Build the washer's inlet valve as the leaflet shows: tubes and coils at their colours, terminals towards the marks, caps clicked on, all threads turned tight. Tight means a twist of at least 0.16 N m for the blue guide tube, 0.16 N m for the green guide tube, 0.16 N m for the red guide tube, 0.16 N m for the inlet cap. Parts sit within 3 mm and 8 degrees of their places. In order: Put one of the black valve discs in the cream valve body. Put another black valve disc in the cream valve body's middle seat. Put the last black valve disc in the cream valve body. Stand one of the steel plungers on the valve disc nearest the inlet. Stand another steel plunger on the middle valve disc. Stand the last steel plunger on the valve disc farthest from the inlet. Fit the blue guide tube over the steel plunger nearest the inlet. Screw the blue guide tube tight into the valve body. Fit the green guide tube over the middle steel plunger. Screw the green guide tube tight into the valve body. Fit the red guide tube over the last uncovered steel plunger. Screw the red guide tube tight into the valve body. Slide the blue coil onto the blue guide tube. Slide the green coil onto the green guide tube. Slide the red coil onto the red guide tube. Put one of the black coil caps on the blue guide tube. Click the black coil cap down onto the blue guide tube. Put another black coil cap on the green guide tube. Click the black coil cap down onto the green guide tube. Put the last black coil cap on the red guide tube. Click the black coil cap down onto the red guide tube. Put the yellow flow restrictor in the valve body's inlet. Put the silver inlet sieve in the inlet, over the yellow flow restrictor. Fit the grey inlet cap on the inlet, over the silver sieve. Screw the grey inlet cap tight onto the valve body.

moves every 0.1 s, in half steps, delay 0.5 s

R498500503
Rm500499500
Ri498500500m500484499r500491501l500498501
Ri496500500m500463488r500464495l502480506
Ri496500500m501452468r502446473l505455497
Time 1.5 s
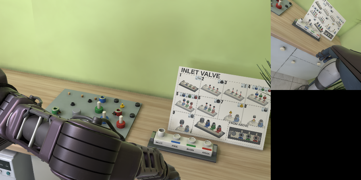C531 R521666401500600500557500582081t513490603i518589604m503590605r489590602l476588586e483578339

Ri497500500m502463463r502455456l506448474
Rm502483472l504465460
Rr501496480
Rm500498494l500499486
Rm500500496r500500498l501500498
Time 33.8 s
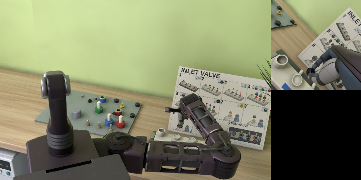C531 R555692510499600507513493599005t513526605i513550606m506537557r491534551l482533546e568656418

R497514500
R496508502
R496504502
hold
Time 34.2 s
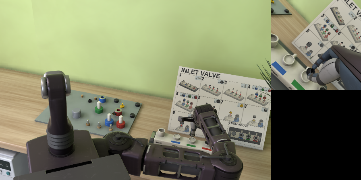C531 R566698504499600507515493599005t513526605i513550606m506537557r491534551l482533546e567657411

hold
hold
hold
hold
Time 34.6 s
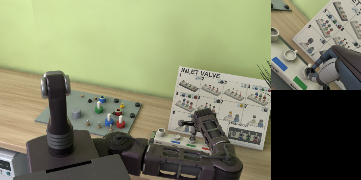C531 R567701504500600507516493598005t513526605i513550606m506537557r491534551l482533546e567657411

R496500502
hold
R496500502
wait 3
R497502500
hold
hold
R498502503
R499506504t502505499
R501508506
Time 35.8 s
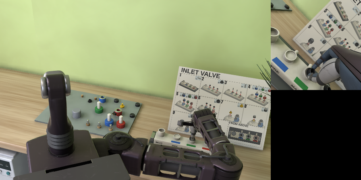C531 R566702504500600507516493598005t513526605i513550606m506537557r491534551l482533546e567657411

R500506503
hold
R496502499
hold
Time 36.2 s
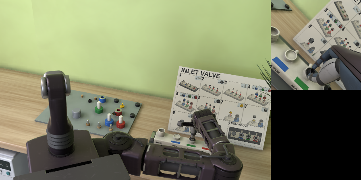C531 R566702504500600507516493598005t513526605i513550606m506537557r491534551l482533546e567657411

hold
hold
Rt500503499i500498499
Rt500499500i500499500
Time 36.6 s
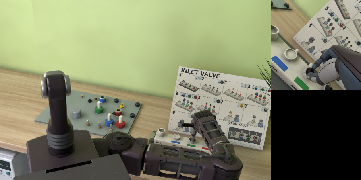C531 R567704505500600507516493598005t514526605i513550606m506537557r491534551l482533546e567658412

Rt500498500i500502500
Rt500495500i500504500
R497496500t500492500i500508499m500500501r500500501l500500501
R497490500t499494500i499506500m500499503r500500502
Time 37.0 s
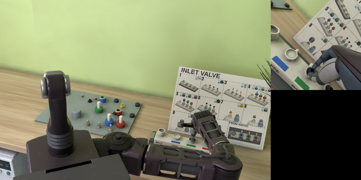C531 R567704505500600507516493598004t514527605i513551606m506537557r491534551l482533546e567658412

R496478502t499497500r500499503l500499503
R490468507t499500500m500500504l501499502e501504506
R469462519502498501500t499501500m500500502r500500502l501499502e503500520
R448462534e505496538
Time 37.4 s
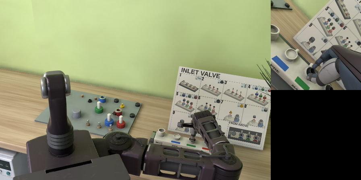C531 R567704505500600507516493598009t514524605i513553606m506537557r491534551l482533546e567658412

R429466547499496502500m499500501r500500501l500500501
R416470558500496500500r500500501
R406478561500494500500
R405482562500494500500
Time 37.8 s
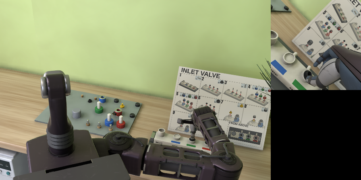C531 R566699506500600507516493598015t513520605i512559606m506536561r491533554l482532549e567657412

R405484562500494500500
R405486562502496501500
R403490563502496501500
R405492562500494500500
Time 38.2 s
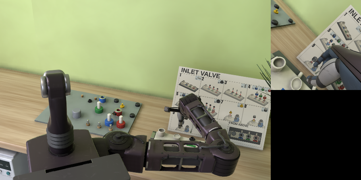C531 R551692516499600507514493599015t513520605i512559606m505536562r491534555l482532550e568656423

R405494562500494500500
R406494561502494501500
R406494561502494501500
R405496559
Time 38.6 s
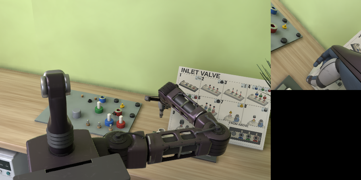C531 R532689529498600507510493599015t513520605i512559606m505536562r491534555l482532550e566654442

R405498559502496501500
R405500562502494501500
R405502562502494501500
R406502561502496501500
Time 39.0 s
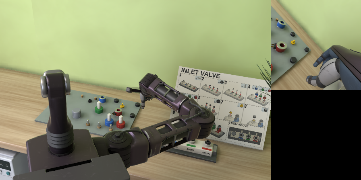C531 R512688542498600507506493600015t513520605i512559606m505536562r491534555l482532550e558654463

R408502559502496501500
R408504559502494501500
R405508559503494500500
R408510559503496500500
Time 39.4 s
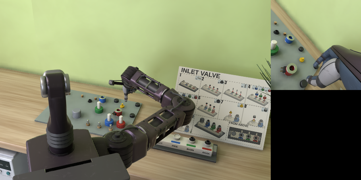C531 R493688555497600506502494600015t513520605i512559606m505536562r491534555l482532550e545655480

R410512559503496500500
R414516556502494501500
R426522548e397492519
R442524539503496500500e411494507
